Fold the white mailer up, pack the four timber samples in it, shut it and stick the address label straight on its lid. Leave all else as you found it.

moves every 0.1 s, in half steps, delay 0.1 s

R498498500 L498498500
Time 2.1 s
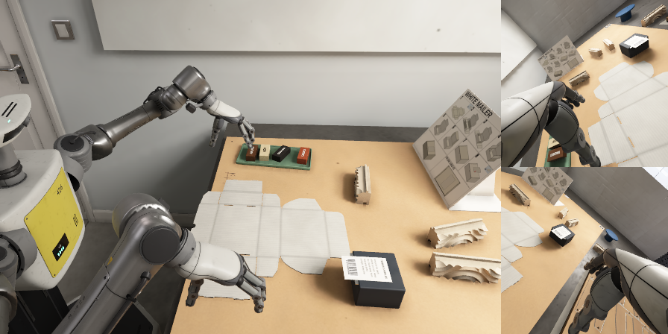C534 R481643354500600500600500502104t509490633i525612635m507613635r489613631e409633293 L479647498500600500400500498104t509510633i525388635m506387635r489387631e413639565

R498496502 L498496500
R498488502e503492503 L498488502e502492498
R498478502e504482501 L498478502e502482498
R496468499e502472500 L498468502e502472498
R496460499e502464500 L496460499e502464498
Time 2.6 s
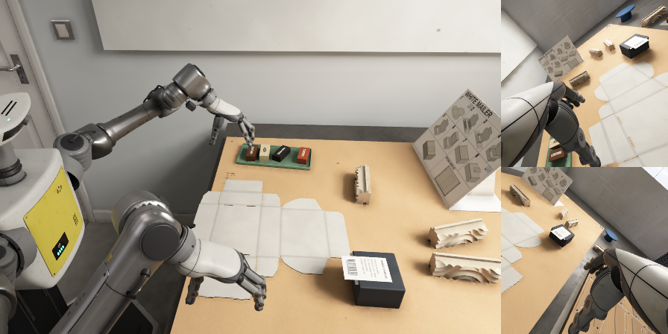C534 R481639354500600500600500502104t509490633i525612635m507613635r489613631e409629293 L479644498500600500400500498104t509510633i525388635m506387635r489387631e413635565

R498452500e503458503 L498452500e502458498
R500446502e507454506 L498446500e505454497
R498450502e505456503 L498450502e505456497
R498450502e503456503 L498452502e502456498
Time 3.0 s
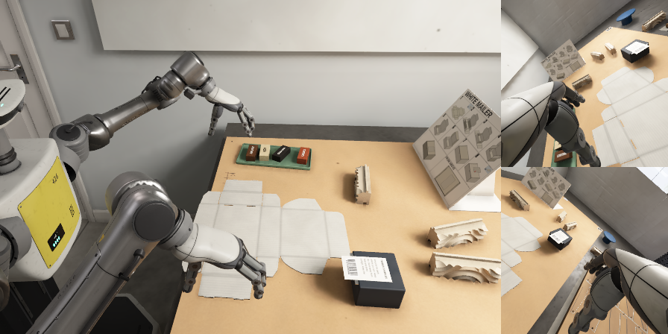C534 R481630354500600500600500502104t509490633i525612635m507613635r489613631e409619293 L479634498500600500400500498104t509510633i525388635m506387635r489387631e413626564

R498456500e503460503 L498458502e502460498
R498458500e503462503 L498458500e502462498
R498464502e504466501 L498462500e504466499
R498460502e504462501 L498460500e502464498
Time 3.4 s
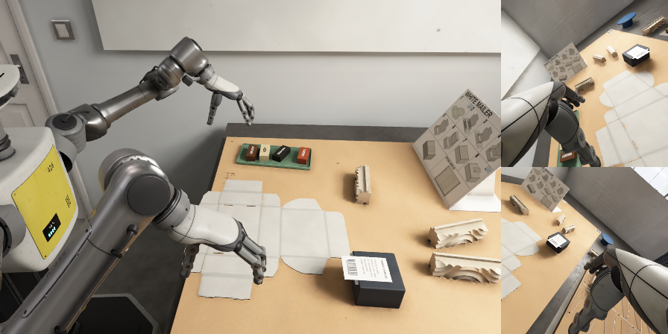C534 R481621354500600500600500502104t509490633i525612635m507613635r489613631e409611293 L479625498500600500400500498104t509510633i525388635m506387635r489387631e413617564

R498456502e504458501 L498456502e502460498
R498450500e503456503 L498452502e502456498
R496454499e503460503 L498454502e502460498
R498458502e503464503 L498458500e504462499
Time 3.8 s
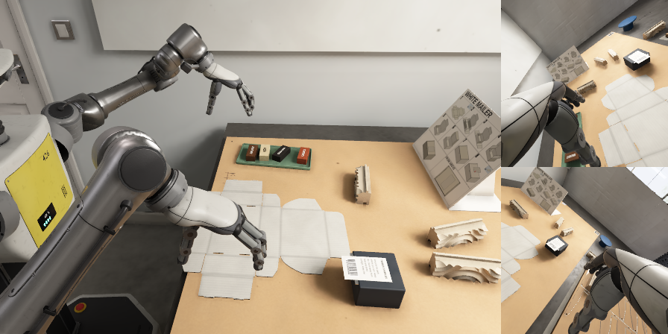C534 R481612354500600500600500502104t509490633i525612635m507613635r489613631e409602293 L479616498500600500400500498104t509510633i525388635m506387635r489387631e413608564

R498462502e504464501 L498460500e502464498
R498458502e504460501 L498458500e502462498
R498452500e503456503 L496454501e502458498
R498454500e503460503 L496456501e502460498
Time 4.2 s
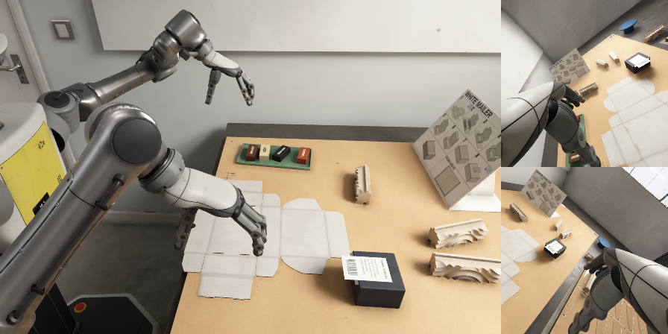C534 R481603354500600500600500502104t509490633i525612635m507613635r489613631e409593293 L479607498500600500400500498104t509510633i525388635m506387635r489387631e413599564

R496462501e504466501 L498462502e502466498
R498460502e504462501 L498460500e502462498
R498454500e503456503 L498454500e502458498
R498456500e503460503 L498456502e502462498
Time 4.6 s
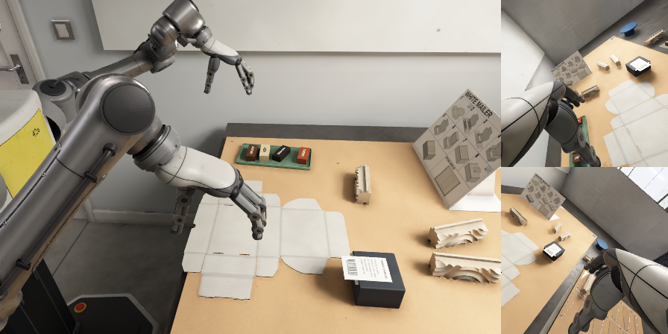C534 R481594354500600500600500502104t509490633i525612635m507613635r489613631e409584293 L479599498500600500400500498104t509510633i525388635m506387635r489387631e413590564

R496460501e503464503 L498460502e504466499
R498460502e505464503 L498460500e504464499
R498462502e504462501 L498460500e502462498
R498468500e500464498 L496468501e500466502
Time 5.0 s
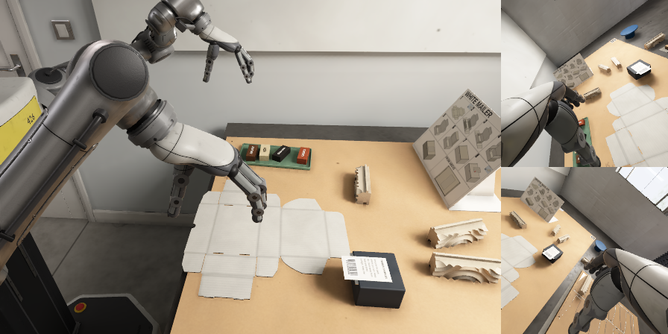C534 R481586354500600500600500502104t509490633i525612635m507613635r489613631e409576293 L479590498500600500400500498104t509510633i525388635m506387635r489387631e413582564

R496478499e500476500 L496478501e502476500
R496488501
hold
hold
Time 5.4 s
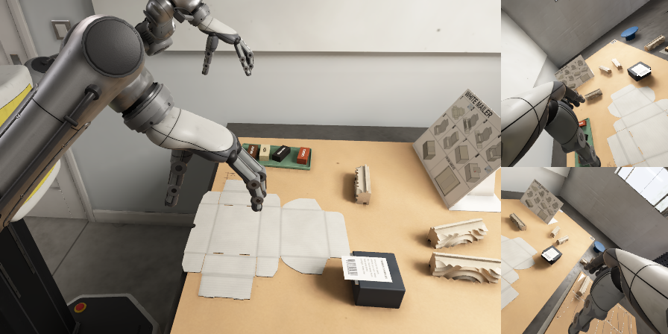C534 R481583354500600500600500502104t509490633i525612635m507613635r489613631e409573293 L478587498500600500400500498104t509510633i525388635m506387635r489387631e413579565

hold
hold
hold
B500506497
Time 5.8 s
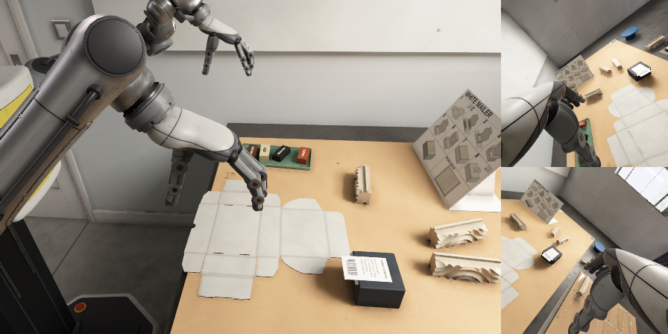C534 R481583354500600500600500502104t509490633i525612635m507613635r489613631e409573293 L479587498500600500400500498104t509510633i525388635m506387635r489387631e413579565

R498498500 B499519492
B499535486
B498548481
B498556478
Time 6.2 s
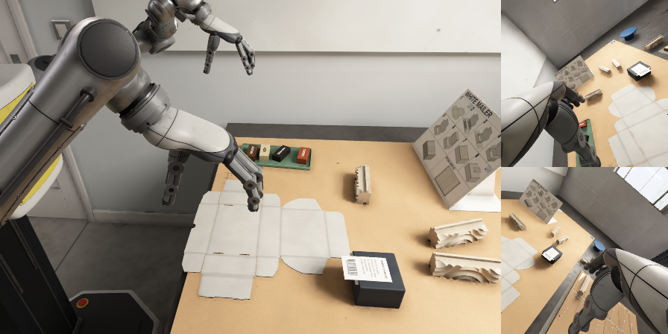C534 R479583358500600501600500499104t509490633i525612635m507613635r489613631e403573303 L480586502500600501400500501104t509510633i525388635m506387635r489387631e416579575

B498559476
B499556477
B499549480
B499537485
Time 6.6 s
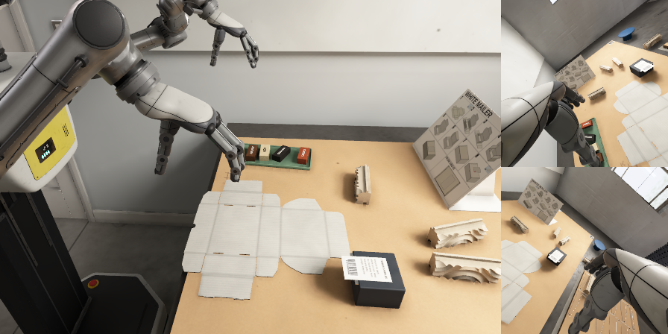C534 R472582375500600500600500493104t509490633i525612635m507613635r489613631e394573322 L484587518500600500400500507104t509510633i525388635m506387635r489387631e425579592

B499522491
hold
hold
hold
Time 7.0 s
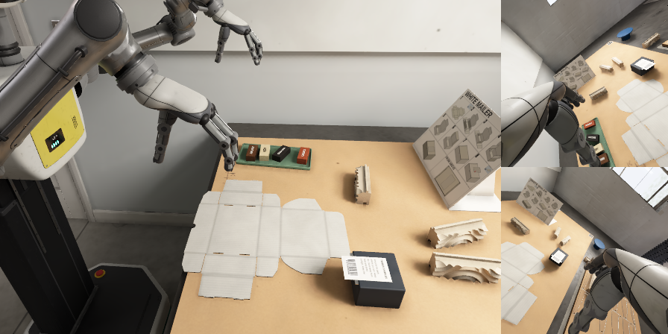C534 R471582379500600500600500490104t509490633i525612635m507613635r489613631e391573326 L485587523500600500400500510104t509510633i525388635m506387635r489387631e428579596

hold
hold
hold
hold
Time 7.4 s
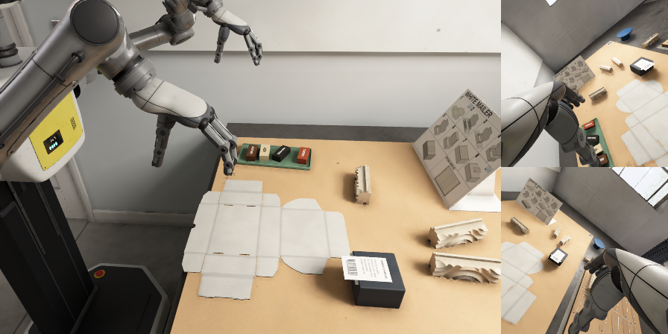C534 R471583378500600500600500490104t509490633i525612635m507613635r489613631e392573326 L485587522500600500400500510104t509510633i525388635m506387635r489387631e427579596

hold
hold
hold
E499501
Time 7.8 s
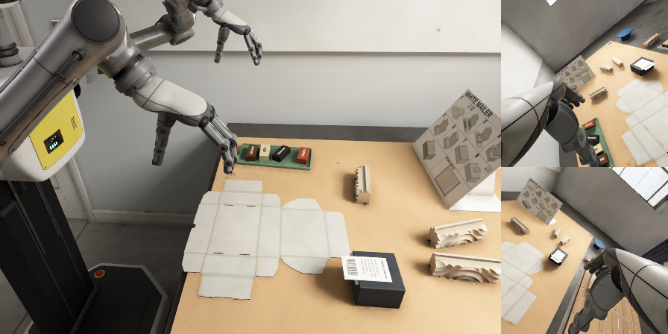C534 R471583378500600500600500490104t509490633i525612635m507613635r489613631e392573326 L485587522500600500400500510104t509510633i525388635m506387635r489387631e427579596

E492517
E478544
E464572
E458584
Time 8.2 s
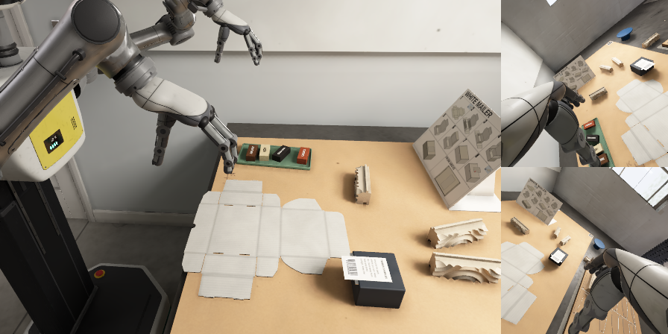C534 R471583378500600500600500490104t509490633i525612635m507613635r489613631e392573326 L485587522500600500400500510104t509510633i525388635m506387635r489387631e427579596

E463573
E477547
hold
hold
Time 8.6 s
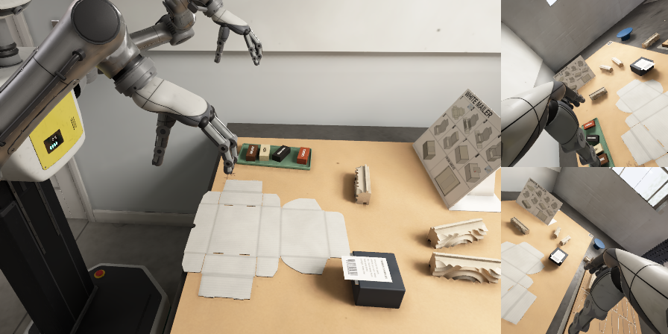C534 R471583378500600500600500490104t509490633i525612635m507613635r489613631e392573326 L485587522500600500400500510104t509510633i525388635m506387635r489387631e427579596

hold
hold
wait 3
R497500506504500500500
R495504514510500501500
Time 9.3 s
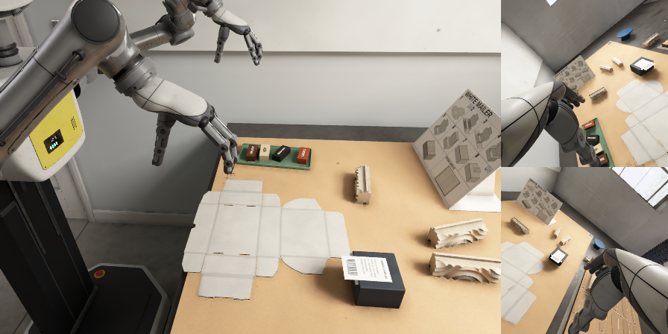C534 R471583378500600500600500490104t509490633i525612635m507613635r489613631e392573326 L485587522500600500400500510104t509510633i525388635m506387635r489387631e427579596

R494510527518500504500
R494512539527500506500e506520499
R491512549537502507500e504520500
R485512560545504512500e504530498
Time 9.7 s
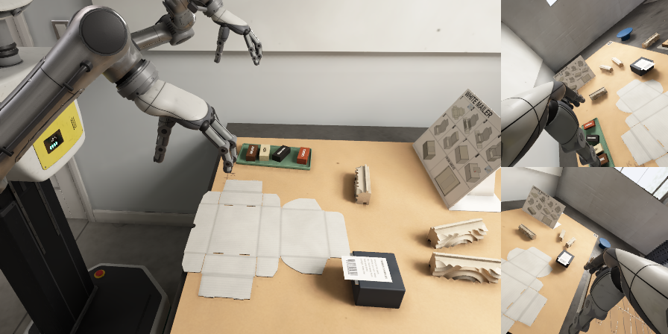C534 R470585385497599516599505491104t509490633i525612635m507613635r489613631e392576326 L485587522500600500400500510104t509510633i525388635m506387635r489387631e427579596

R482508568556506515500e504536498
R479502572566508520500e502540498
R477492574575512527500e498544496
R477478574582514535500e500554496
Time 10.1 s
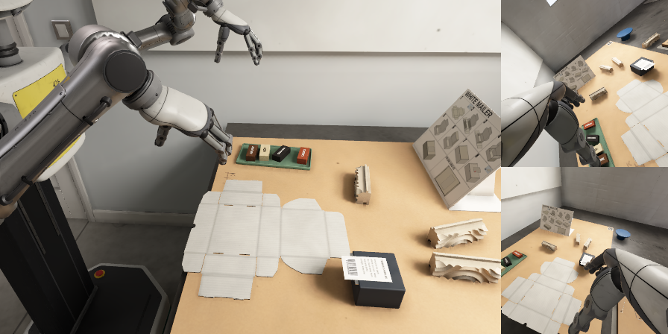C534 R466586401488583554597521491104t509490633i525612635m506613635r489613631e392584325 L485587522500600500400500510104t509510633i525388635m506387635r489387631e427579596

R478464570590518544500e502560500
R484450562599520553500e498566500
R491442551607522566500e496576502
R505436532612522578500e497582506
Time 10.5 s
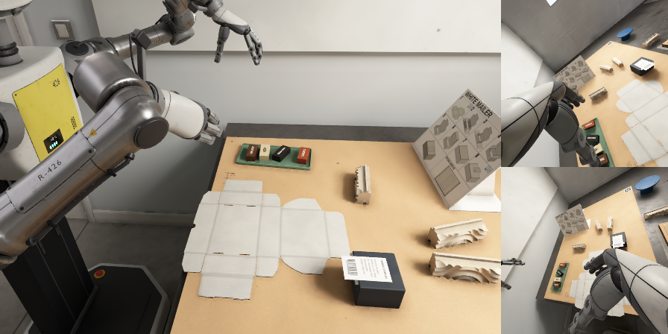C534 R462575417479526594584554503104t509490633i525612635m506613635r489613631e390596325 L485587522500600500400500510104t509510633i525388635m506387635r489387631e427579596

R527436508617522592500e493588509
R552448477620522605500e489596513
R576474451623522615500e486600517
R593506437619524611500e484600522
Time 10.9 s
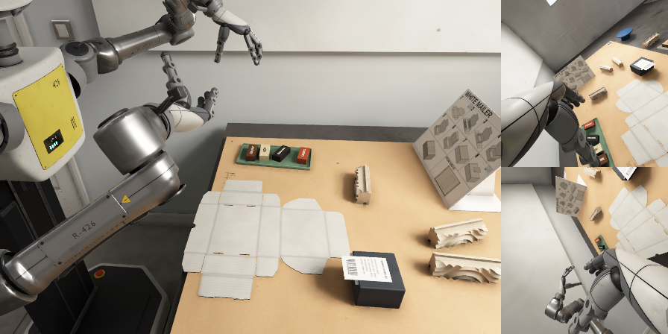C534 R471560416509441580539576552104t509490633i525612635m506613635r489613631e388614327 L485587522500600500400500510104t509510633i525388635m506387635r489387631e427579596

R595534443601526595500e492588527
R586552458584530581500e499578530
R575568467573532574500e503570534
R562586472567532572500
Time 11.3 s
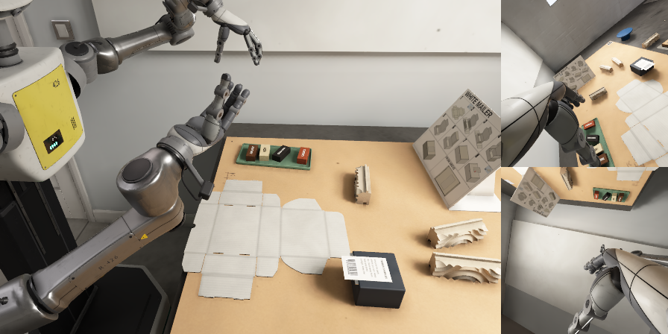C534 R493566403566428523513541591104t509490633i525612635m506613635r489613631e387629332 L485587522500600500400500510104t509510633i525388635m506387635r489387631e427579596

R550606477563530572500
R535624483559530575500e501560536
R517640490555530575500e500558538
R500650498551528578500e500554538
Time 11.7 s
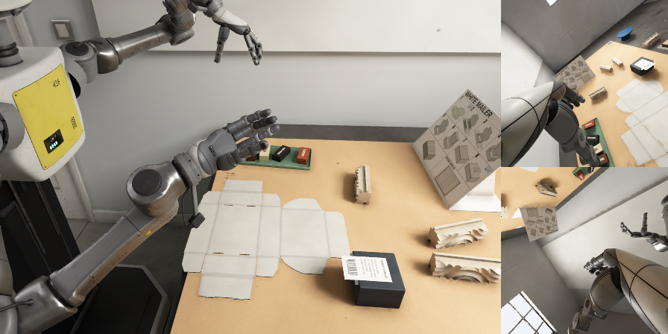C534 R504592396594471482521506598104t509490633i525612635m506613635r489613631e386642339 L485587522500600500400500510104t509510633i525388635m506387635r489387631e427579596

R488652503551530578500e504548540
R486654503558534581500e514540543
R492650503566542580500e529532548
R496636502567550576500e541524550
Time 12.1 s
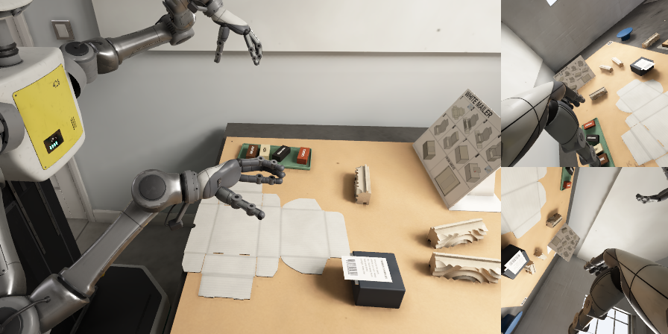C534 R503627395586535462545486588104t509490633i525612635m506613635r489613631e388651348 L485586522500600500400500510104t509510633i525388635m506387635r489387631e427579596

R497618506565556568500e547514552
R493598511558558561500e549508548
R489580515551556553500e546504546
R486566517542554546500e542504544
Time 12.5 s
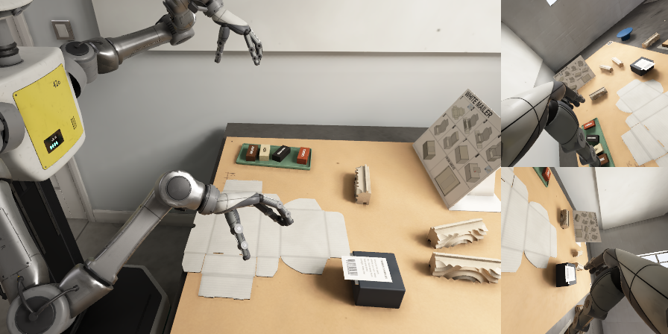C534 R501653397541584464582483554104t509490633i525612635m506613635r489613631e397654358 L485587522500600500400500510104t509510633i525388635m506387635r489387631e427579596

R484554520536552541500e538500541
R480546520527550536500e534500537
R480536518521544530500e529498533
R482528518517538527500e525498530
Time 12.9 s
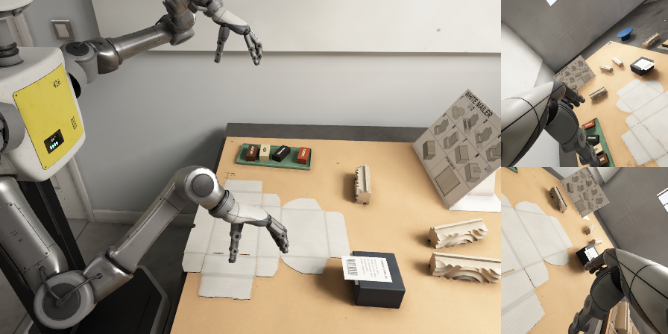C534 R496666401504598479599500517104t509490633i525612635m506613635r489613631e403654365 L485587522500600500400500510104t509510633i525388635m506387635r489387631e427579596

R483522516514534523500e523496526
R485516513510528517500e518498522
R489510509505520512500e516498517
R493506507503514508500e511498513
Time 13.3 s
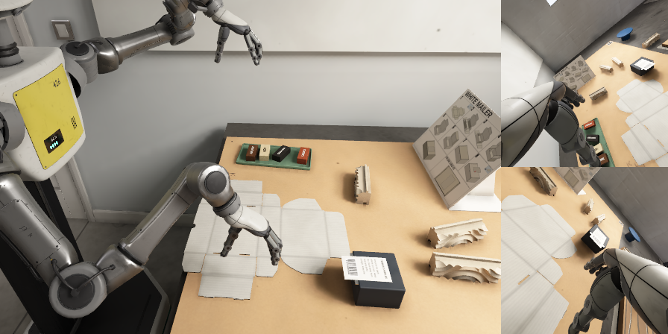C534 R492670405485598489599514494104t509490633i525612635m506613635r489613631e406654370 L485587522500600500400500510104t509510633i525388635m506387635r489387631e427579596

R494504503503508506500
hold
hold
hold
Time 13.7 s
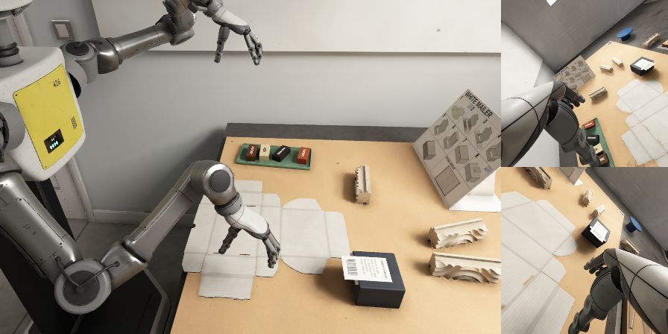C534 R491671406482598492598518490104t509490633i525612635m506613635r489613631e407654371 L485587522500600500400500510104t509510633i525388635m506387635r489387631e427579596

hold
hold
R496496498
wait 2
L498502498
R498504498t501503501i500496501m500496500r500496500 L502522496t501496501i500504501m500504500r500504500
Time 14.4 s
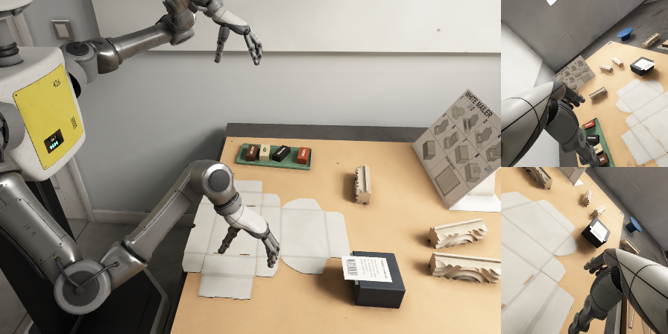C534 R491671406482598492598518490104t509490633i525612635m506613635r489613631e407654370 L485587522500600500400500510104t509510633i525388635m506387635r489387631e427579596

R498508498t501507501i500493501m500493500r500493500 L505546491502500502500t501493501i500507501m500507500r500507500
R498512498t502510501i500491500m500490500r500490500 L511572489504500504500t501491500i500509500m500510500r500510500
R498514500t502510500i500491499m500490500r500490500 L515590485505500506500t502490500i500510500m500510500r500510500
R498518500t502509499i500490499m500489500r500490500 L517600484503500506500t502490500i500510500m500511500r500511500
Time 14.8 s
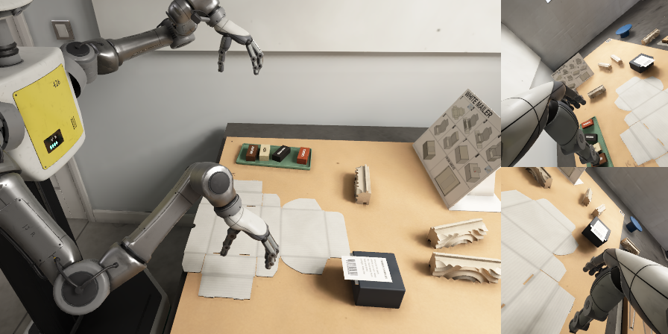C534 R491673405481598492598518490088t510499634i525603636m506604635r489604631e406655370 L487598520498600502401498510088t510501634i525397636m506396635r489396631e429586595

R498518500t501509500i500490500m500489500r500490500 L517602484503500506500t502490500i500510500m500511500r500510500
R498520498t502509500i500490500m500489500r500489500 L517602484504500504500t502490500i500510500m500511500r500511500
R498522498t502510500i500490500m500489500r500489500 L516602482504500504500t502490500i500510500m500511500r500510500
R498524498t502510500i500489500m500490500r500489500 L516604482504502504500t502490500i500510500m500510500r500511500
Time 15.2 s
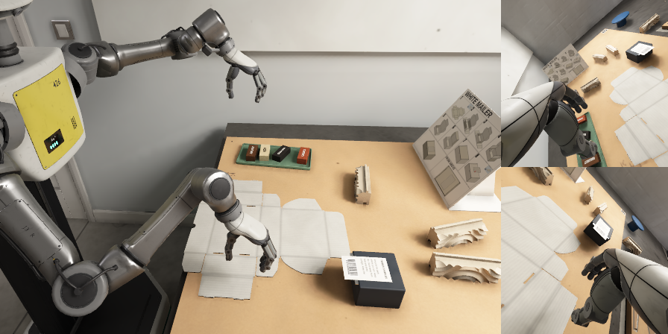C534 R491677406481598491598518490063t512511634i525590635m506590635r489590631e404657371 L491620517494600505401493510062t512488634i525410636m506410635r489410631e431598593

R498522500t502510500i500489500m500490500r500489500 L517604484504502504500t502490500i500510500m500510500r500511500
R498522500t502510500i500490500m500495500r500495500 L517604484504500504500t501491500i500506499m500505500r500506500
R498522500t501508500i500496500m500495500r500495500 L517604484505500506500t501497500i500506500m500505500r500505500
R498522498t500502500i500497500m500496500r500496500 L516602482t500498500i500504500m500504500r500504500
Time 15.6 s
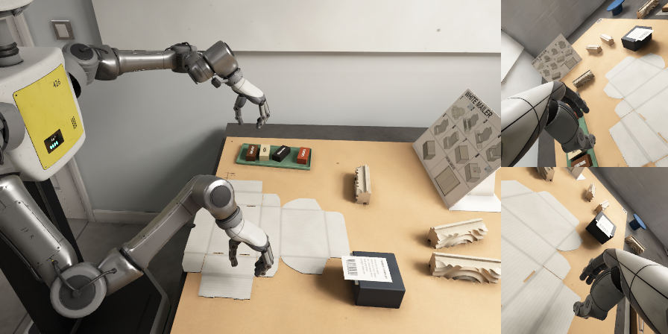C534 R491683406482598492598518490038t514523634i525576635m506579635r489579631e403658371 L495642514490599508401489510039t514477634i525421635m506421635r489421631e432610588

R498522498i500501500m500499500 L518602482504500504500t500501500i500501500m500501500r500503500e506546475
R496522500t500508498i500494499m500498499 L517602484504500504500t501490498i500505498m500503499e507546469
R498522500t500501500i500499500m500499500 L517600484504500504500t500499500i500501500m500501500e505550467
R498520500t500503500i500499500 L513598487502500502500t500499500e501552470
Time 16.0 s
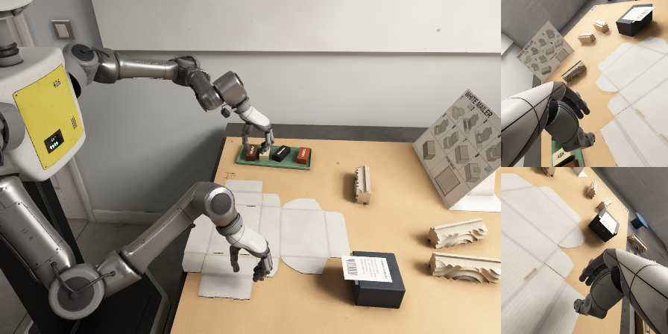C534 R491688405481598492598518490030t515528633i525573635m506576635r489575631e401660371 L499664511485598511402484510030t515472633i525426635m506425635r489424631e433620582

R498518500t501511498i499494499m500496499 L511594491502500502500t500490498i499506499m500503499e498548474
R498514500t500501500i500499500m500499500 L506586495t500501500i500499500m501500500e492546479
R498512500t499496501i500503501 L502580498t500503501i500498500m500499500e489540485
R498510500m500502501 L498566500
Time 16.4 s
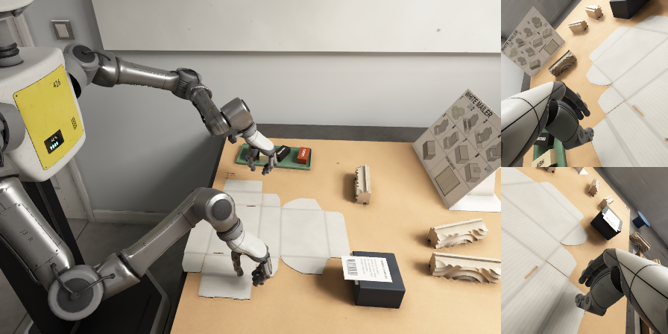C534 R491692406481598492598518490024t516532633i524571635m506574635r489575631e400661372 L501684509483598512402482510027t515470633i524427635m507426635r489425631e432629578

R498510498 L498552500
L500526500
hold
hold
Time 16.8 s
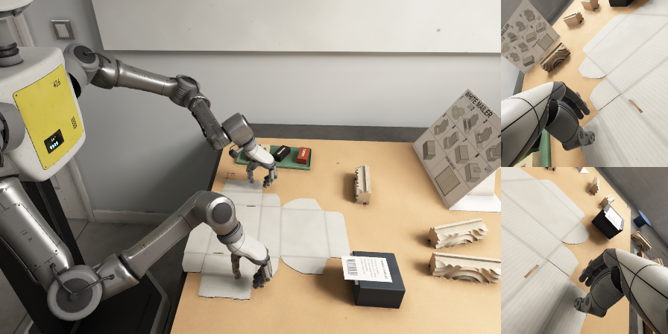C534 R491693405482598492598518490032t515527634i524575636m506575635r489575631e399662372 L501693509484598512402482510033t515474634i525425635m506425635r489425631e430633577

hold
L498498500
hold
L496496500
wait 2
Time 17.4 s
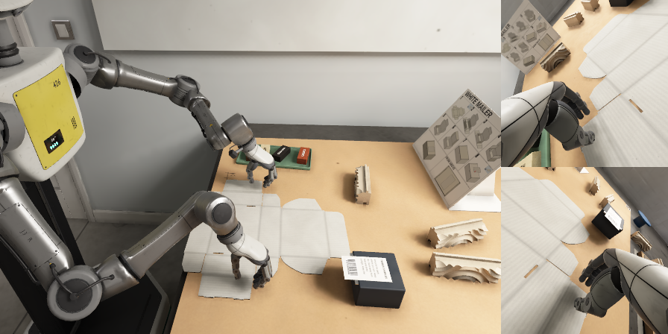C534 R491693405482598492598518490032t515527634i524575636m506575635r489575631e399662372 L501693509484598512402483510033t515474634i525425635m506425635r489425631e430633577

hold
R498502500 L498500500
R498506500 L498506500
R498508500 L498510498
R498510500 L500510498
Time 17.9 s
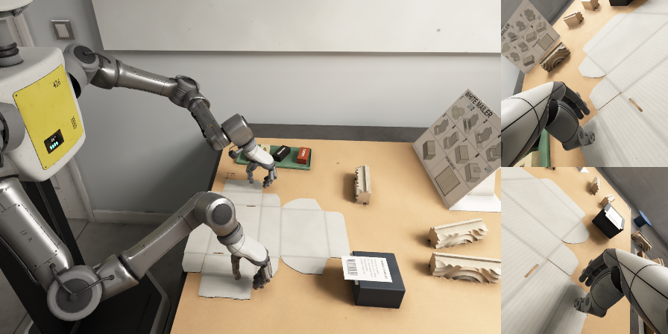C534 R491695405482598492598518490032t515527634i524575636m506575635r489575631e399662372 L501695509484598512402483510033t515474634i525425635m506425635r489425631e430634577

R498510500 L498510500
R498510500 L498510500
R498510500 L498510498
R498510500 L498510498
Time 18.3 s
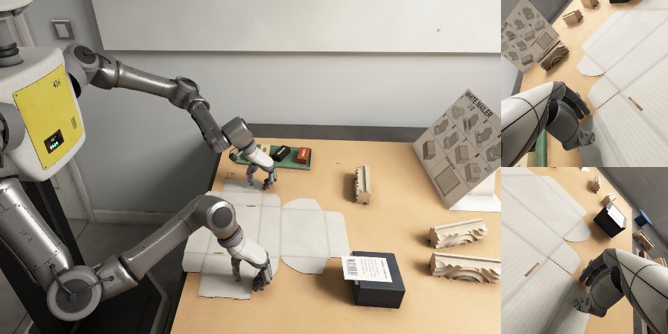C534 R491697406482598492598518490032t515527634i524575636m506575635r489575631e398663373 L501697509484598512402483510033t515474634i525425635m506425635r489425631e429635576

R498510498 L498510500
R498512498 L498510500
R498498500i501501500 L498498500
Ri501502500 Li501499501
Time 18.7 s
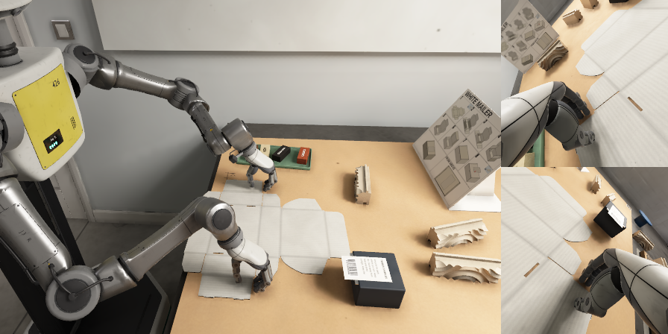C534 R491698406482598492598517490032t515527634i524574635m506575635r489575631e398663373 L501698509484598512402483510033t515474634i524425635m506425635r489425631e429636576

hold
hold
hold
hold
R496498504498500500500 L494500497i500499500
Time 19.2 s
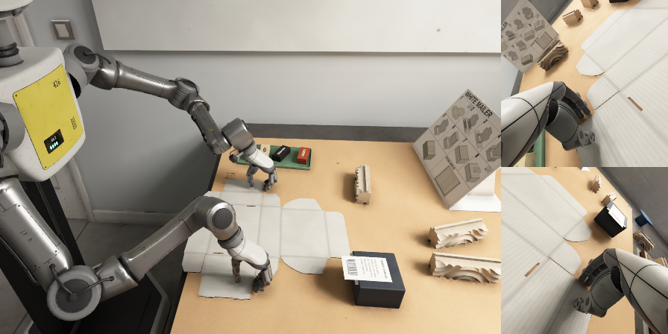C534 R491698406482598492598517490032t515526634i525575635m506575635r489575631e398663373 L501698509484598512402483510033t515474634i525426635m506425635r489425631e429635576

R493500511 L489500495
R483500516 L479500494
R471500515500498500500 L467500495
R455500512 L452500498
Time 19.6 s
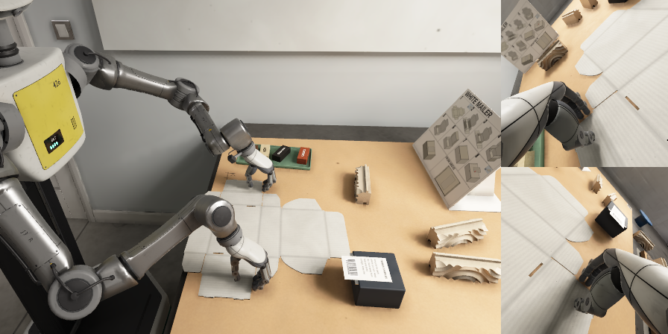C534 R489698408482598491598517490033t515526634i525575635m506575635r489575631e397664373 L499697508484598512402483510033t515474634i525424635m506425635r489425631e428636577

R442500507i499500501 L440500502
R436500506 L434500506
R436500504 L436500506
R444502503 L446502505e482502520
